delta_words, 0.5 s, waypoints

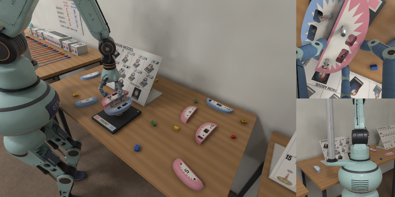R -164 480 703, 2 100 -1, -76 3 65, 64, tips 0 -46 147, 32 18 146, -33 19 146. Base. Camera 598, 2 58 81, 100 -4 0

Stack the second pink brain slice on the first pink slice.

R down 20 tipaway 0 close 2t500499500i501501500m500501500 B500500500
